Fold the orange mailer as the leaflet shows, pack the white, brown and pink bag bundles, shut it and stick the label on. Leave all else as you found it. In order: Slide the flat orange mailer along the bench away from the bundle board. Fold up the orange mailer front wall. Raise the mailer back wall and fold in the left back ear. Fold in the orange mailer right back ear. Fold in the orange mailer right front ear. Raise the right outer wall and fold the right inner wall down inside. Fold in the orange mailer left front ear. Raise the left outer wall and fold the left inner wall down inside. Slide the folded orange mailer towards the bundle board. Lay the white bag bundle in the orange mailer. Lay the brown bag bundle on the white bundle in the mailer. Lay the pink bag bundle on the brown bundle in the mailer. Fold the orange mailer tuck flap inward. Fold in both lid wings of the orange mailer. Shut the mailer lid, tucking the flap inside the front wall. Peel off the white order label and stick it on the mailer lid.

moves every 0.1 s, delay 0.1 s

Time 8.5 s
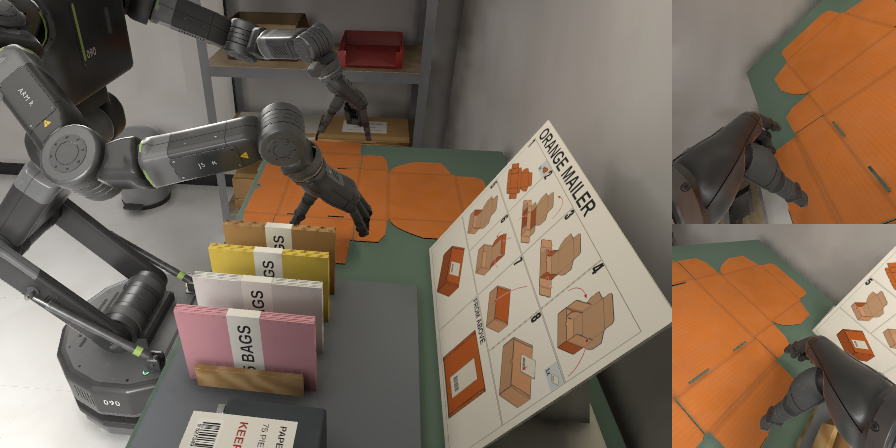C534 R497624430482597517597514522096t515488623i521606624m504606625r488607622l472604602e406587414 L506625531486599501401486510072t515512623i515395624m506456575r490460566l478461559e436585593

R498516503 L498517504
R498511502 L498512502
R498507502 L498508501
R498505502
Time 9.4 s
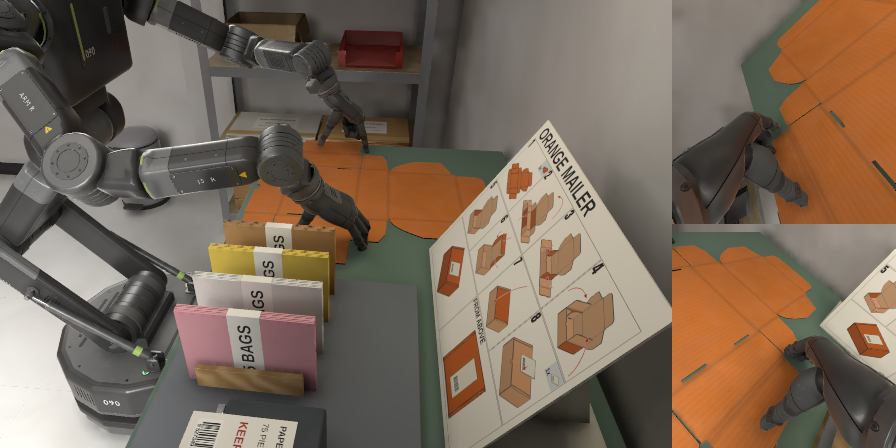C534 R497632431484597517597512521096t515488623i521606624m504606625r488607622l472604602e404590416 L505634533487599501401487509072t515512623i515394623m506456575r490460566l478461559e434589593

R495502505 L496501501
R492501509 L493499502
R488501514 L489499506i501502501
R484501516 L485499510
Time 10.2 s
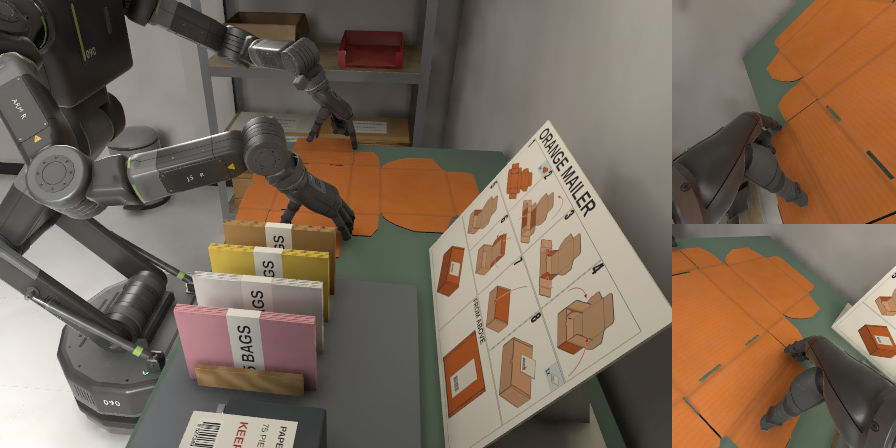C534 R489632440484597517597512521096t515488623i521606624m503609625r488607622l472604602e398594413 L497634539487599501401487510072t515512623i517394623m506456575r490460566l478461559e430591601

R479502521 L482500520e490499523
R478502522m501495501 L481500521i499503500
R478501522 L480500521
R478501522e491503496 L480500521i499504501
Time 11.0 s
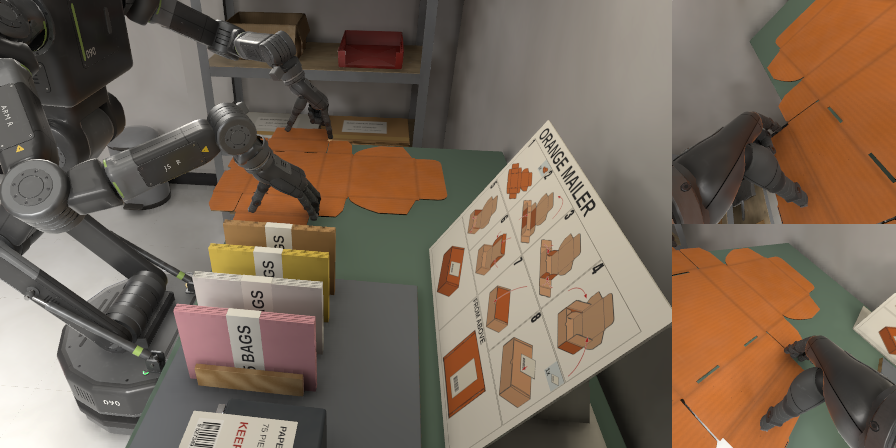C534 R473632457484597517597512521096t515488623i521606624m504606625r488607622l472604602e389599410 L481634555487599501401487509071t515512623i515395624m506456575r490460566l478461559e419592621

R485501514500500502500 L487499512
R488502511 L490499509
R492502507m500498501 L495499506
L498499502
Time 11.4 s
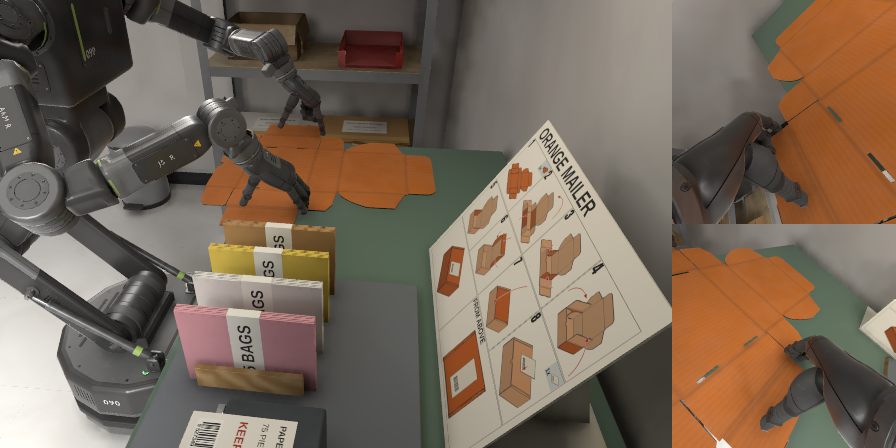C534 R468632461484597517597512521096t515488623i521606624m504605625r488607622l472604602e386600409 L477634560486599501401486509072t515512623i515395624m506456575r490460566l478461559e414591627

hold
Rm500498501
Rm500499500
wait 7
Rm501499501
hold
hold
hold
hold
Rm500500501
hold
hold
Rm501500500
hold
hold
hold
hold
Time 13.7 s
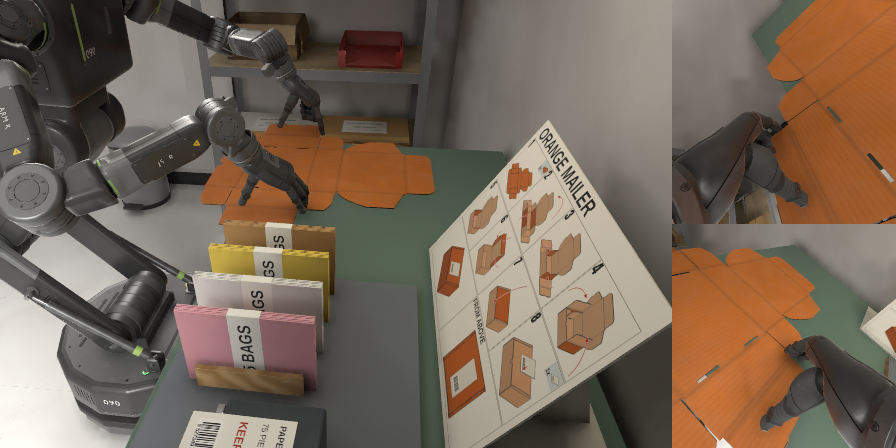C534 R468632462484597517597513521096t515488623i521606624m504606625r488607622l472604602e386600409 L477634560486599501401486509072t515512623i515395624m506456575r490460566l478461559e414590627

hold
hold
Rm500501500
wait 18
Rm500501500
hold
hold
hold
hold
hold
hold
hold
hold
R500491497 L500489499498506494500t500499500
R502481495500498501500m501500500 L500480498494511488500i500501500
R503477499500495500500m500499500 L498478498491516483500
R501482506499491499500t500501500r500499500l500499500 L497482499491520480500t500498501i500502501
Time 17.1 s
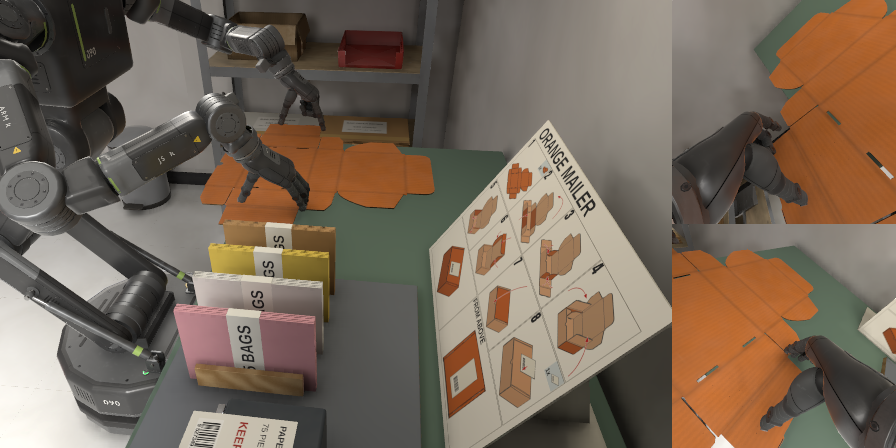C534 R468628461483597517597513522096t515488623i521606624m504607625r488607622l472604602e387599409 L477630560495600498402495518070t515511623i515395624m506456575r490460566l478461559e411589631

R500488517499483496500t500505502i500497501m500498501 L493484503491521479500t500499500i500500501
R499495526499477495500t500501500i500498500m500498500r500498500l500499500 L487485507492521478500
R498499531499474494500i500499500l500498501 L476488515495523479500
R497499530499474494500t500501500i500500501m500498500r500498500l500498502 L468492521497523480500t500501500
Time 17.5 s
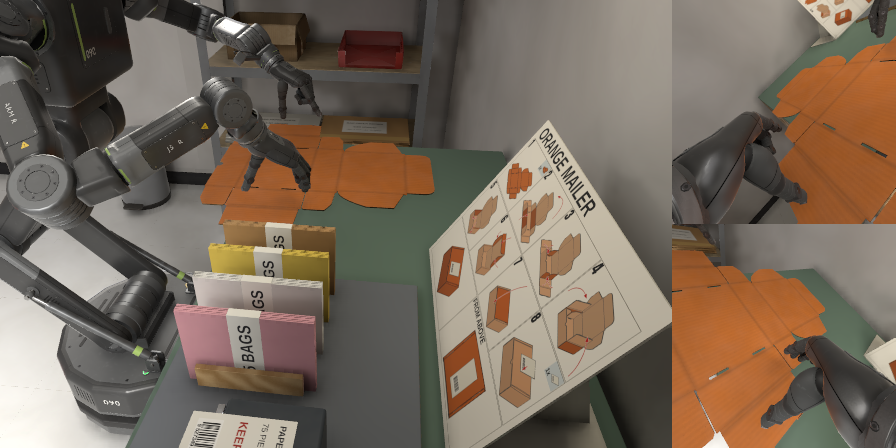C534 R469623467484598512589510544096t515490624i521603625m504605626r488605622l472603602e392597411 L475623560523596483415528545068t515510623i515397625m506456575r490460566l478461559e397583644

R497500526500477495500t500501501m500499500r500499500 L467497519498520484500
R498500520500483496500 L472502514498516488500
R498500517500485496500l500501500 L476505511498515490500
R499500515500486497500m500499500r500499500 L477509509497514492500
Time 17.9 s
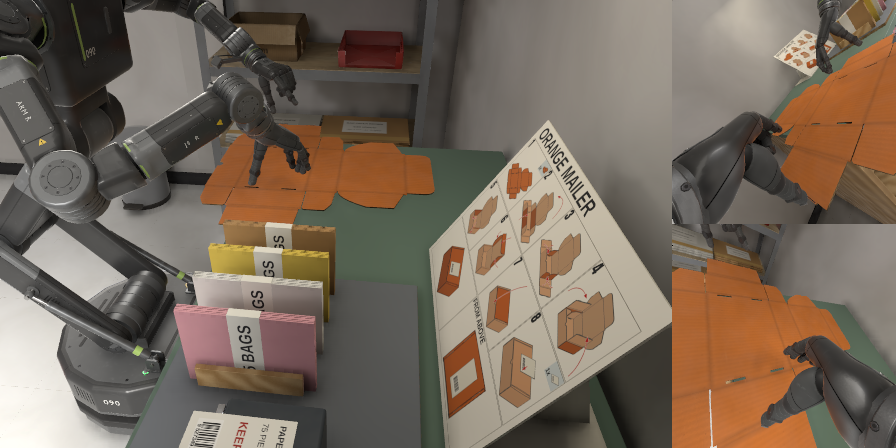C534 R468624479488599506570504571096t515491624i521602626m504603625r488604622l472601604e397598415 L463621568539587471442548566069t515511623i515398625m506456575r490460566l478461559e382568654

R499500513499488497500i500501500 L479511507496511493500
R499499512499489497500 L481513506494509494500
R498499512500489498500t500501500 L482514505493508494500
R498500512500490498500 L482515505493508494500
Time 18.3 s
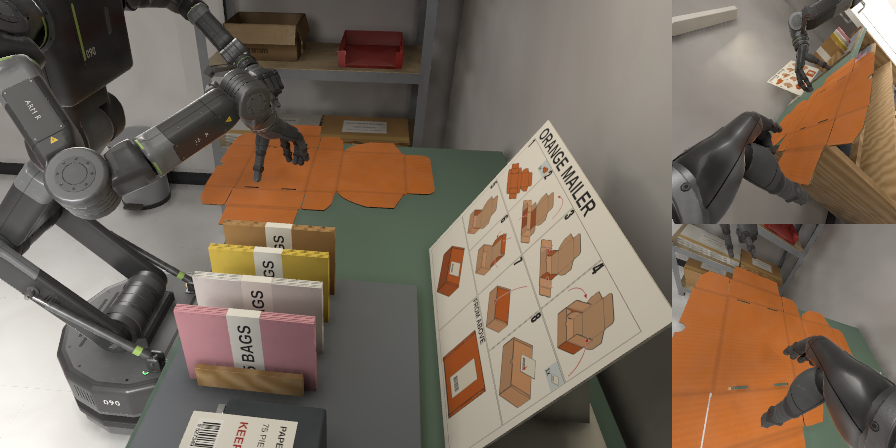C534 R468624485492600503555502583096t515491624i521602625m504603625r488603622l472601604e401598419 L454625571543580459460558571069t515511623i515398625m506456575r490460566l478461559e376565656

R499500514500488497500i500499500m500499500r500499500l500501500 L479519505491508492500
R499501521500482496500 L471528507484507488500e480536492
R498504526499479495500t500501501 L465535507477505484500e472556484
R498511526499483496500 L466535503475500481500e471566474
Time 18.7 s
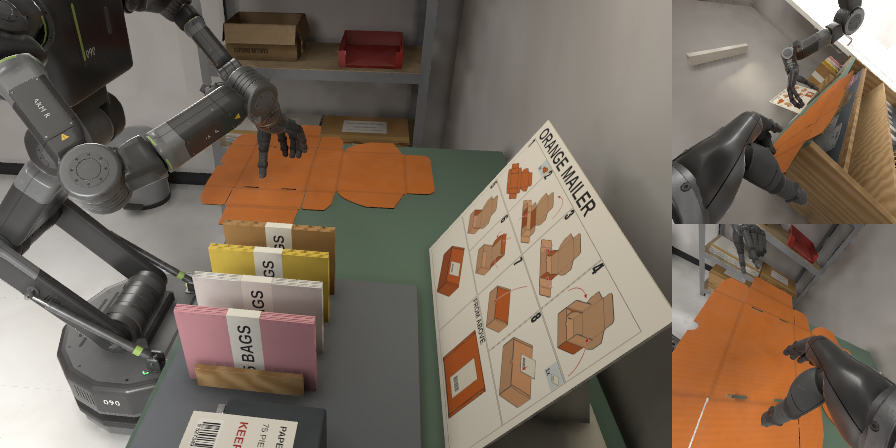C534 R467624492496600501537500593095t515492624i521601626m504602625r488602622l472601604e404598423 L445634573548566442477573564069t515511623i515398625m506456575r490460566l478461559e370573655

R500516521500489498500 L473531495475496481500
R501519515500495499500 L480527487476493481500
R500518508 L486523479478491480500
R500514503 L490521472479490479500
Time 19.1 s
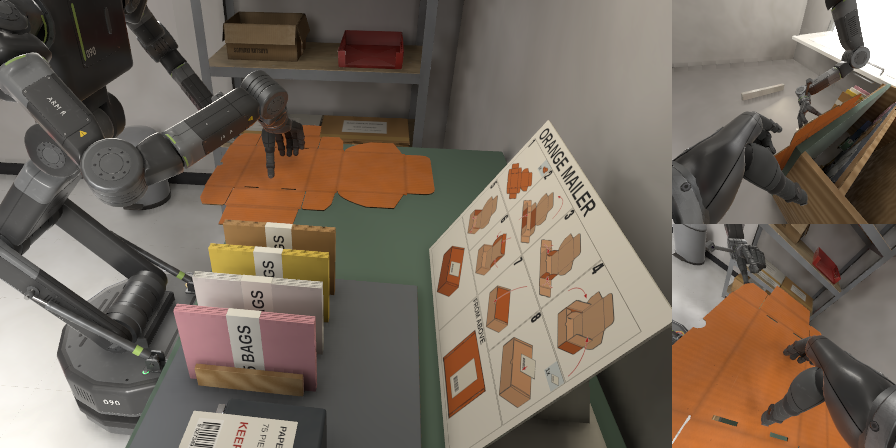C534 R467629501500600500519500598094t515493624i521601625m504602625r488602622l472601604e408600430 L434645573562530428497593536069t515511623i515398625m506456575r490460566l478461559e359602640

R500509501 L491521464481491482500
R500505499 L492521455486494492500
L494519449490498500500t500499501i500499500
L497511449492501503500
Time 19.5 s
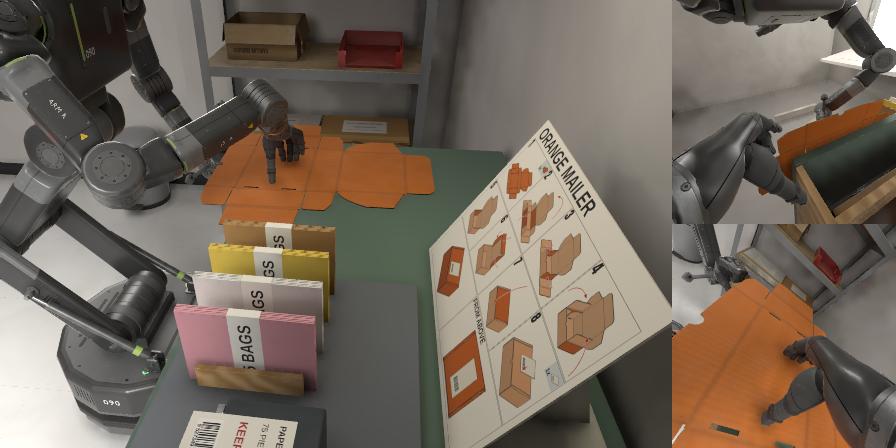C534 R467634503501600501519499598093t515493624i521601625m504601625r488602622l472601604e407601431 L429653561575491434520597509069t515511623i515398625m506456575r490460566l478461559e360623613

L499503452492503503500
Rt500499500m499501501 L500499454493503502500
L500498455494503502500t500499500i500501500
L499498455495503502500
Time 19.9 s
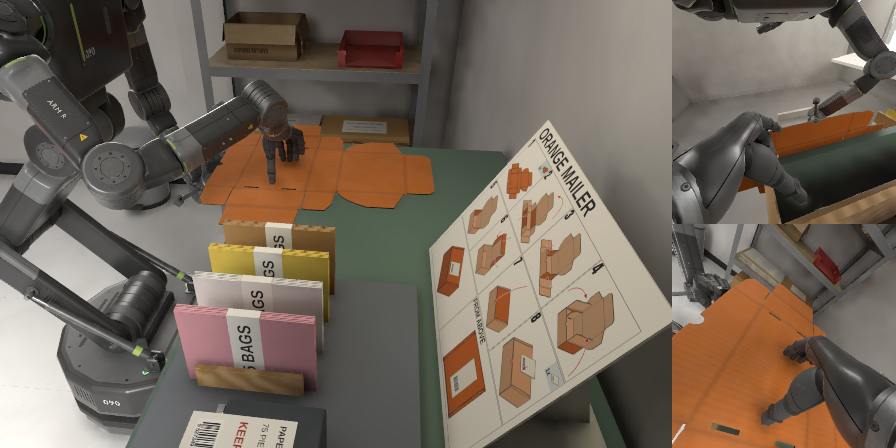C534 R467634503501600501519499598094t515493624i521601625m504601625r488602622l472601604e407601431 L428657537574483435517598495068t515510624i515397625m506456575r490460566l478461559e362630596

L499498462496503502500
L500498479t500499501
hold
hold
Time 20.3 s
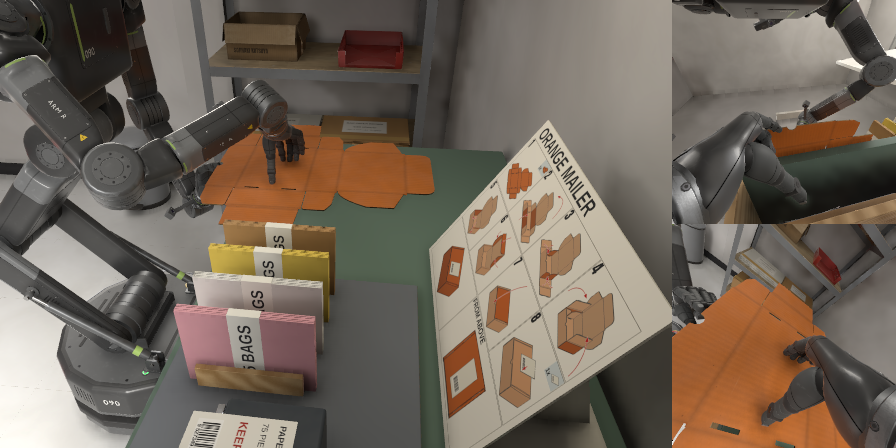C534 R467634503501600501519499598094t515493624i521601625m504601625r488602622l472601604e407601431 L427656521572481433515598488066t515509624i516398625m506456575r490460566l478461559e364632586

Rt500499499 Lt500501500
hold
L501500500
Rm499501501 L502500500
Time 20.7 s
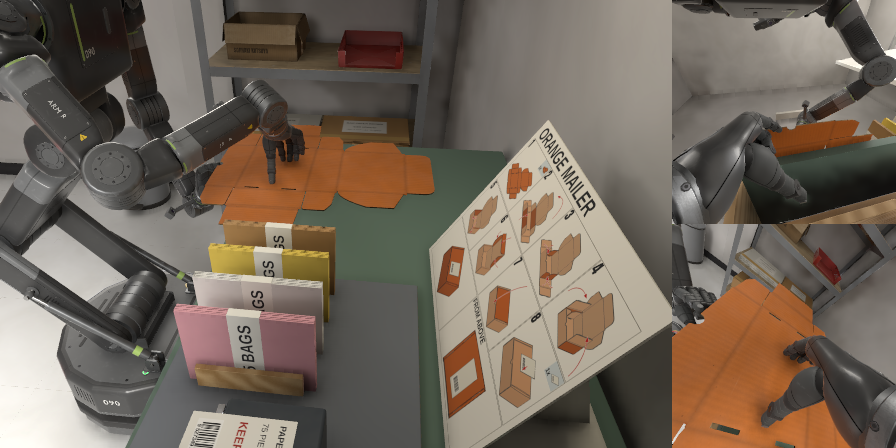C534 R467634503501600501519499598095t515491624i521601625m504601625r488602622l472601604e407602431 L427656521572481433515598488066t515508624i516398625m506456575r490460566l478461559e364632586

Rt500501501 L502500500
hold
hold
R500508499 L509498498
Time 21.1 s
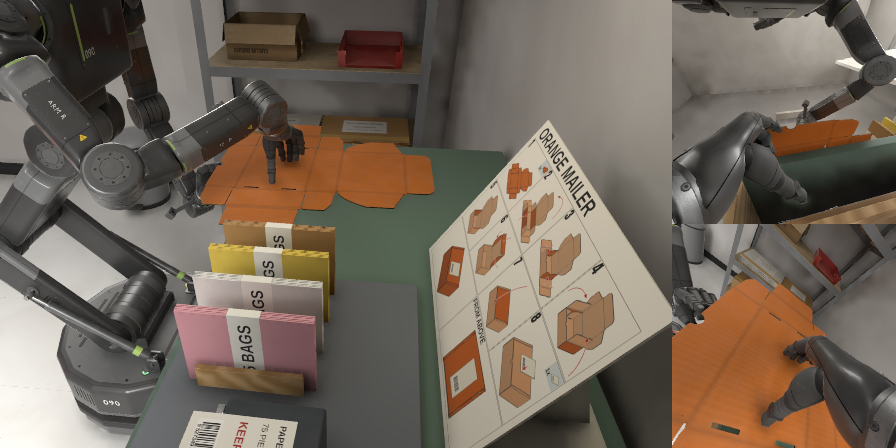C534 R467634503501600501519498598094t515492624i521601625m504601625r488602622l472601604e407602431 L428657521572481433515598488067t515509624i516398625m506456575r490460566l478461559e365632586

R500512499 L515496496
R500512499 L512490498502500504500
Rt500502500 L505484502506500508500
L499479506509500510500
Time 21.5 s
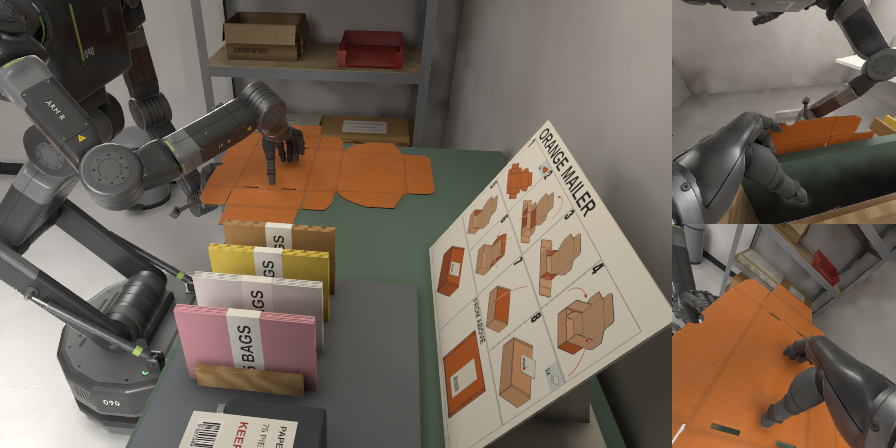C534 R467634503502600502519497598095t515491624i521601625m504601625r488602622l472601604e406602431 L431655520572482433514598489067t515509624i516398625m506456575r490460566l478461559e365632587

Rt500503500 L498476506510500511500
Rm498502501 L502474505510500512500e476485539
Rt500504501 L507472504510499513500i499493498e482485535
Rt501505501 L510473504511500514500i499491498e485485530
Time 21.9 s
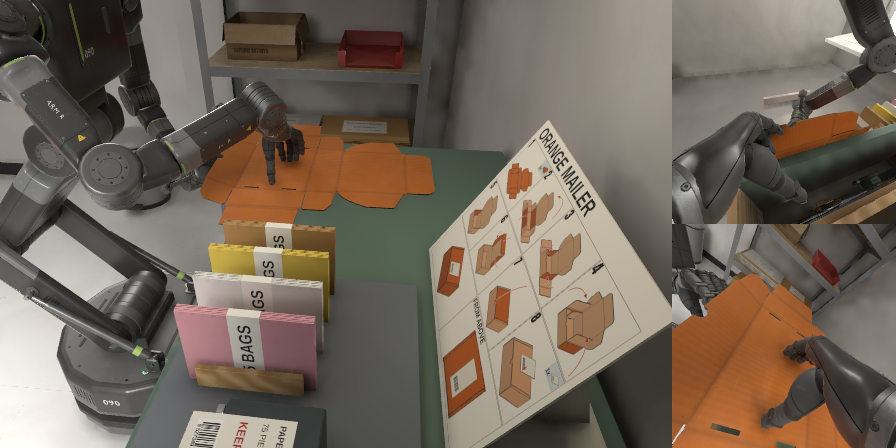C534 R467634503502600502519497598096t515490623i521601625m504601625r488602622l472601604e406602431 L431646522573506432496600504063t515509624i516405626m506456575r490460566l478461559e353627604

Rt501505502 L511475503511500514500i499490497e487486524
L513478503511500514500i499489496
Rt501505502m500501502 L515480503512500515500i499488496
L518485502513500515500i499488495
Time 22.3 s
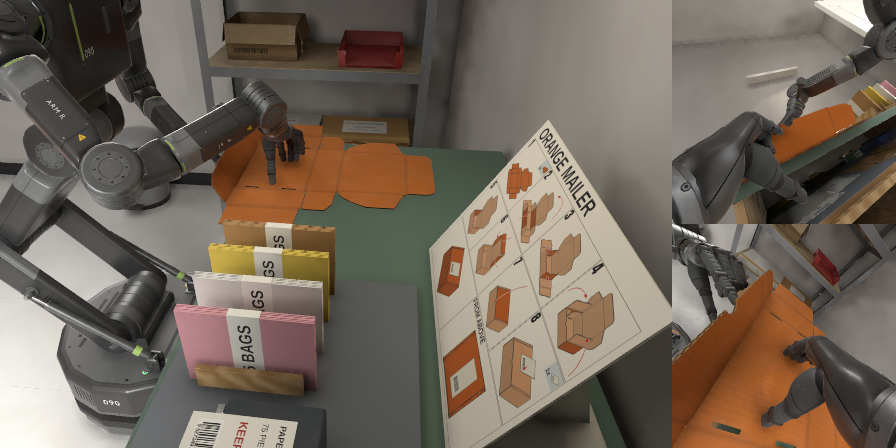C534 R467634503502600502519498598095t515491624i521601625m503602625r488602622l472601604e407602431 L435637524569533435475595521064t515509624i515403626m506456575r490460566l478461559e348621615

Rt501505501 L521488502513500515500i499487495
L522492502514499517500i499486495
L522496501515499518500i499488495
Rm501501501 L520502501515500518500
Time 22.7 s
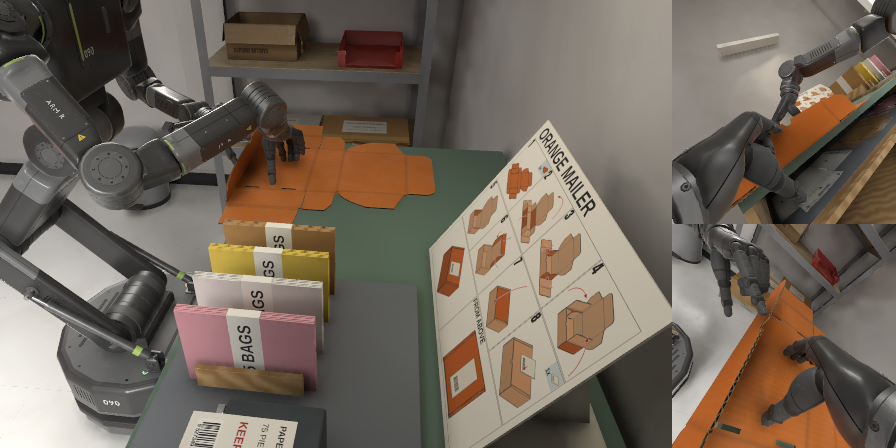C534 R467634503502600502519498598095t515492624i521601625m503602625r488602622l472601604e407602431 L442633525557560445454580539066t515509624i515398625m506456575r490460566l478461559e349621615

L518508501514500517500
L512512501510499512500i499497498
L507513501506499507500i499499499
Rm500500502 L505515501504500505500i499501500
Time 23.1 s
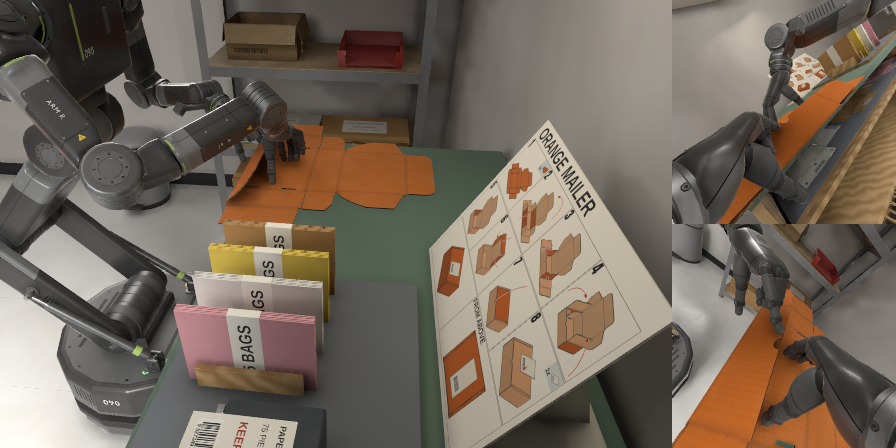C534 R468634503502600502519498598095t515492624i521601625m504602625r488602622l472601604e407602431 L448635526542580457439560552070t515509624i515391622m506456575r490460566l478461559e357624610

L506517500504500505500i498504501
L505516500i498507502
Rm502499501 Li498510504
Li498512504
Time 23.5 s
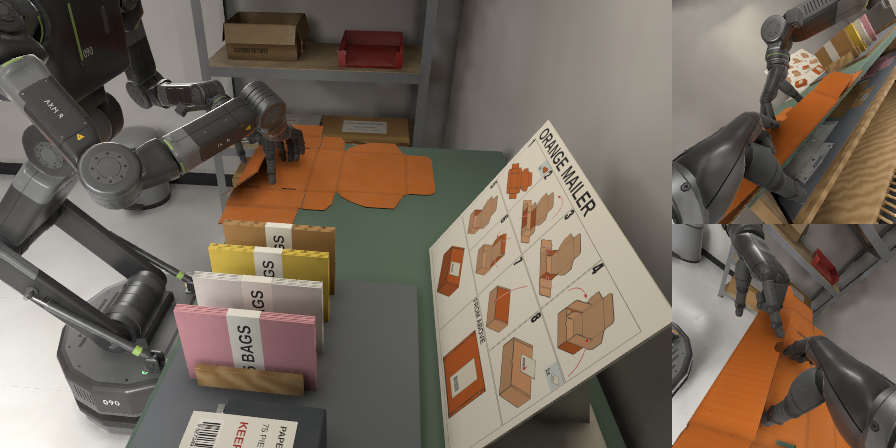C534 R467634503502600502519497598094t515492624i521601625m503602626r488602622l472601604e407602431 L448636526541581458438558553072t515509624i516388621m506456575r490460566l478461559e358624611

Li498514505
Li498517506
Rt501505502 Li497520506
Li497521506
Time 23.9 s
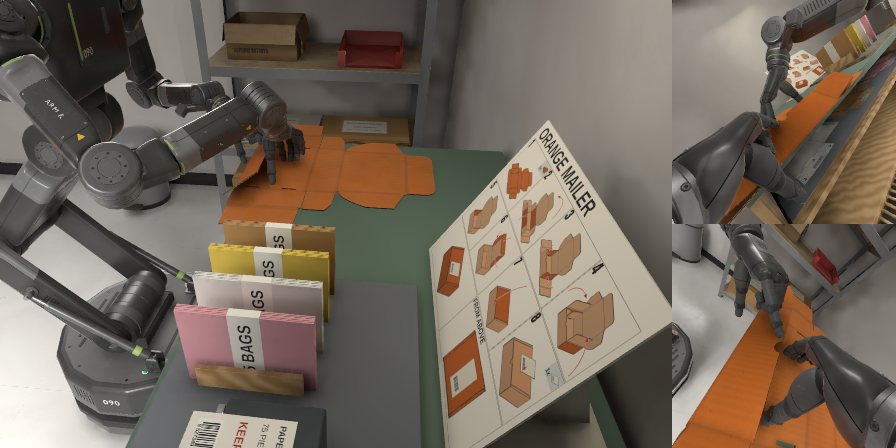C534 R467634503502600502520498598095t515492624i521601625m504602625r488602622l472601604e407602431 L449636526541581458439559553072t515509624i516388621m506456575r490460566l478461559e358624611

L504514500i498523507
Li498525507
Li498526507
Li498526506
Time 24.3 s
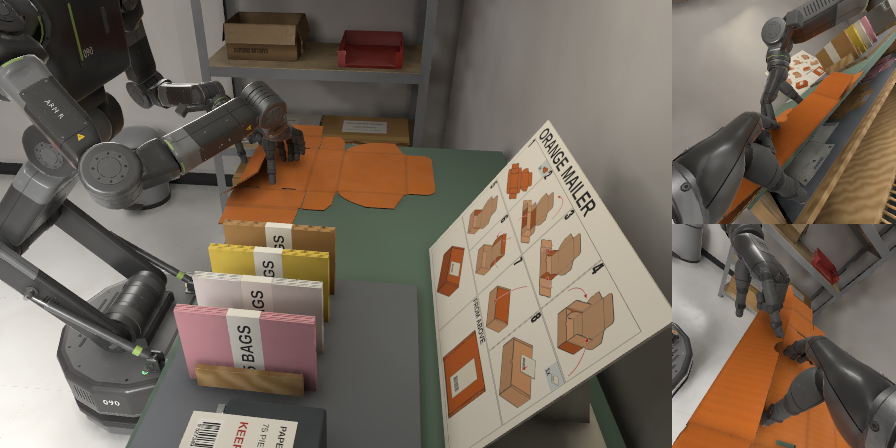C534 R467634503502600502520498598094t515493624i521601625m504602625r488602622l472601604e407602431 L449636526542580458439559553070t515509624i515390622m506456575r490460566l478461559e358624611

Rm502498501 Li498525506
Li499526505
Li499526505
Li499525505
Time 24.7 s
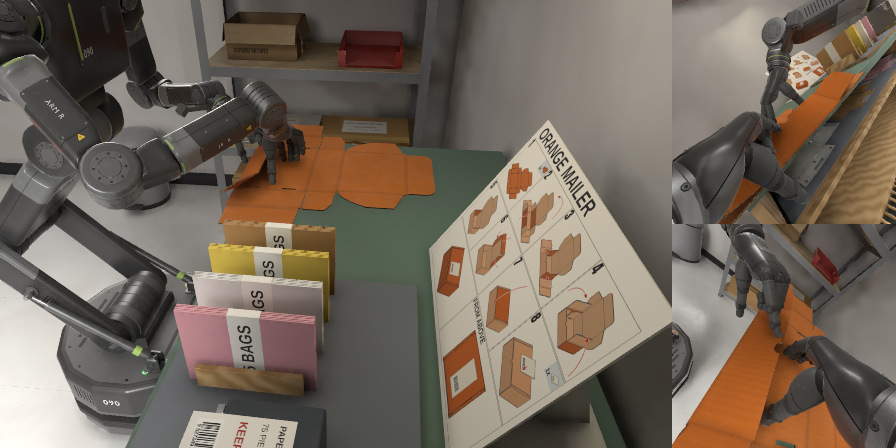C534 R468634503502600502520498598094t515493624i521601625m504602625r488602622l472601604e407602431 L449636526542580458439559553068t515509624i515396624m506456575r490460566l478461559e359625611

hold
Rt501504501m501497502 Li499524504
hold
Li499525504
hold
Li499527505
R499512499
Li499528505
Rm501497502
Li500528504
hold
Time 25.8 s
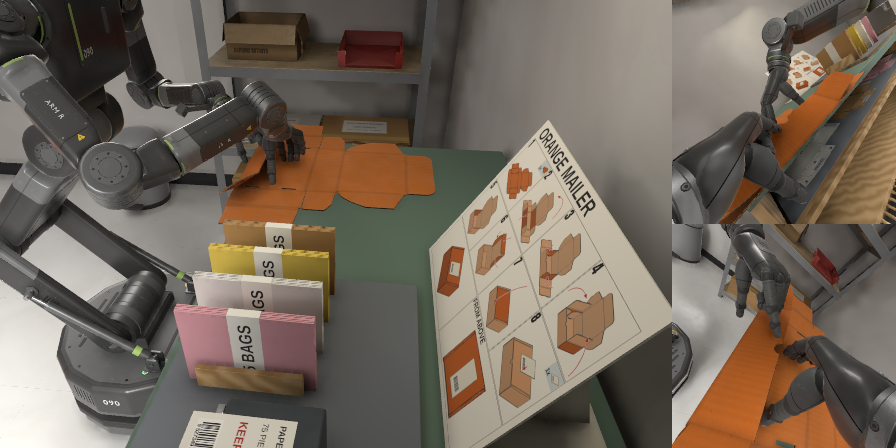C534 R468634503502600502520498598094t515492624i521601625m504602625r488602622l472601604e407602431 L449636526542580458439559553067t515509624i515397624m506456575r490460566l478461559e359625610

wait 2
Rm501496501
Li499525503
Rt500504501
Li499524503
Li499523503
Rt500505501 Li499522503
Li499521503
Rm502496502 Li499520503
Li499519503
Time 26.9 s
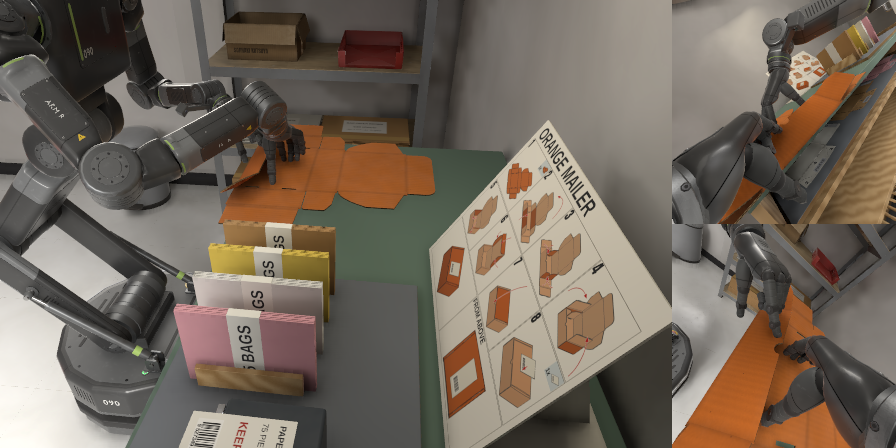C534 R468634503502600502520498598095t515492624i521601625m504602625r488602622l472601604e407602431 L449635526542580458439559553066t515509624i515399625m506456575r490460566l478461559e359625610

Li498518503
hold
Li498517503
Li498516502
hold
Li498515502
hold
Rt500506502 Li498514502
Rm501496501
L501515502i498514502
L499504502
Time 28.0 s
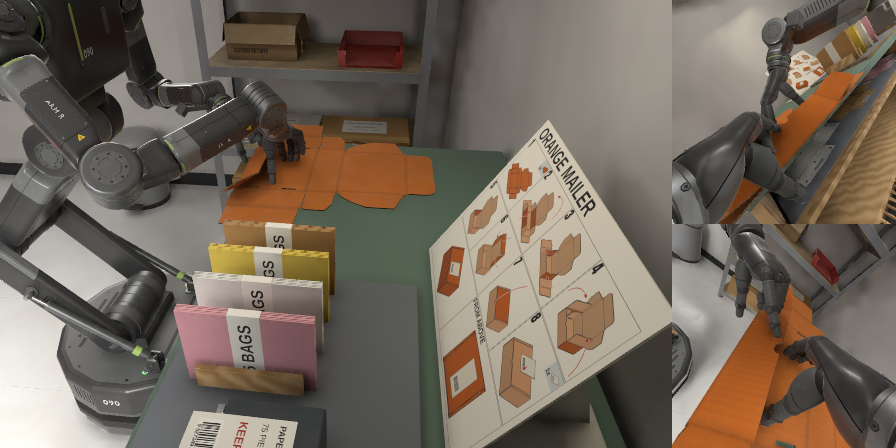C534 R468634503502600502520498598094t515492624i521601625m504602625r488602622l472601604e407602431 L449636526542581458439559553067t515509624i515397624m506456575r490460566l478461559e359625610

L495493503i499513502
Rm501496502 L487487503
L480487502501499502500i499501499
L474492502498499499500i500494498
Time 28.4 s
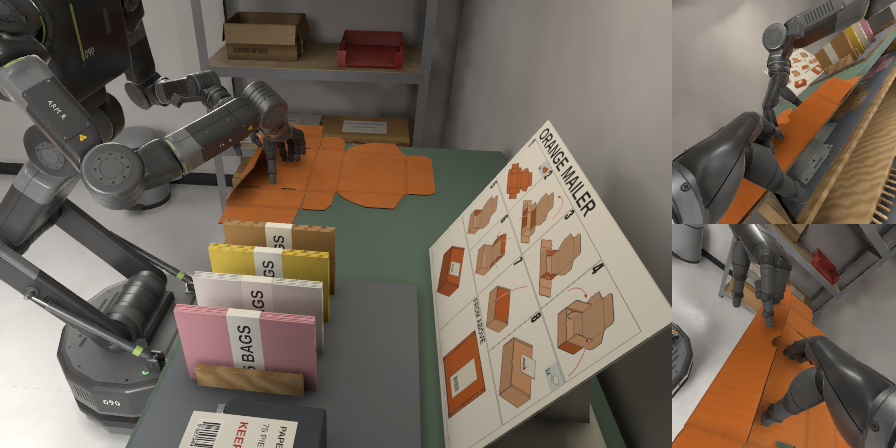C534 R468634503502600502520498598094t516492624i521601625m505601625r488602622l472601604e407602431 L445631527539583460437555554059t515509624i514412628m507456575r490460566l478461559e357625610

R498511498 L471498502496500496500i500489497
R498508498 L470504502495500495500i501487497
R499505499t499506501 L473506502495500495500
R499504499 L483505501i501492498
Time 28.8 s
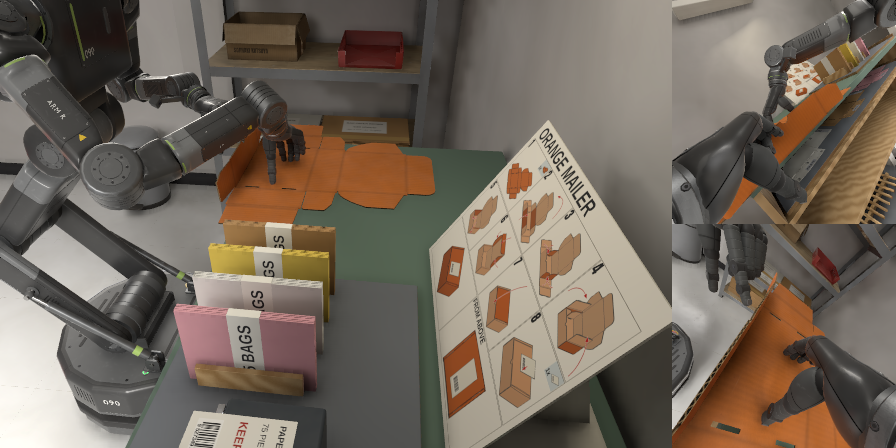C534 R468634503502600502520498598094t515493625i521601625m504602625r488602622l472601604e407602431 L434630528543579457439561551063t515509624i514406627m507456575r490460566l478461559e342621613

L495502500499500499500
hold
Rt500501500
Rt501500500
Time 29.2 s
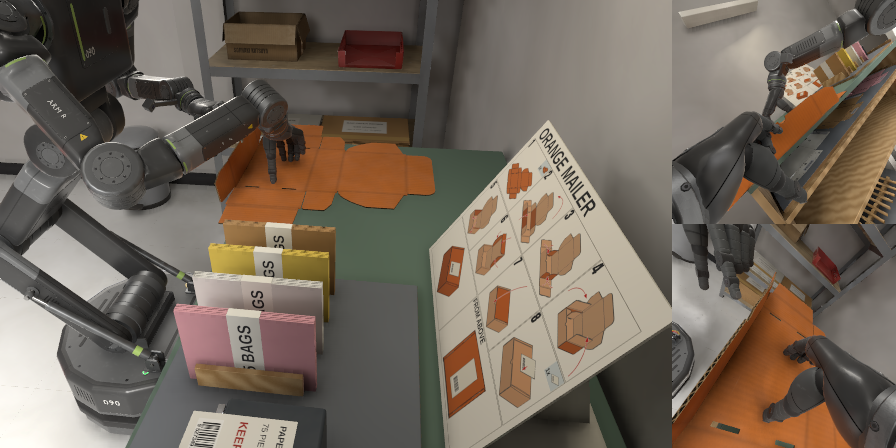C534 R468634503501600501519498598090t515496625i521601625m504602626r488602622l472601604e407601431 L429631528546576454441564549065t515509624i515400626m507456575r490460566l478461559e336618614

Rt500499500
Rt500499500 L500501499
Rt500498500
Rm501496500 L501501499
Rt501498499
Rt501497499
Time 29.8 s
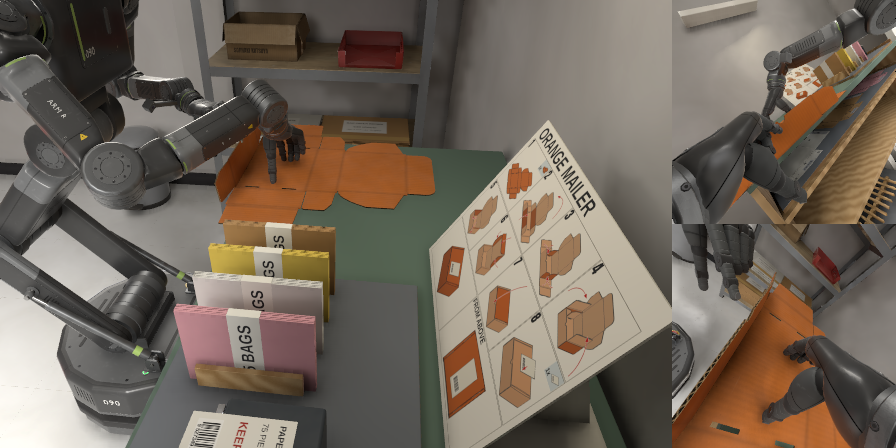C534 R468634503501600501519498598091t515495625i521601625m504601626r488602622l472601604e407601431 L429631528546576455441564549065t515509624i515400626m507456575r490460566l478461559e337618614

hold
Rm502496501 L504489502504503502500t500494500i500503500
L509470506510509506500t500488500i500509500
Rt500498500 L519461511512512508500t500488500i500508499
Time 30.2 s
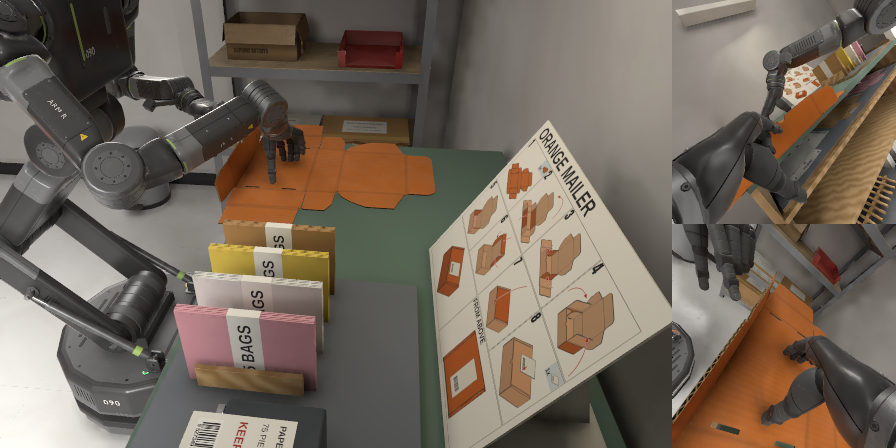C534 R467634503501600501519499598093t515493624i521601625m504601625r488602622l472601604e407601431 L430630528544578455441563551063t515507624i515402626m507456575r490460566l478461559e339618615

L532466515511509507500t500489500i500505499
L543471517509506506500t500488500i500506499e579487518
Rm501497501 L549475517507504505500t500487500i500511500e569482512
Rm500498501 L553476518506503505500t500489500i500511500e561478508
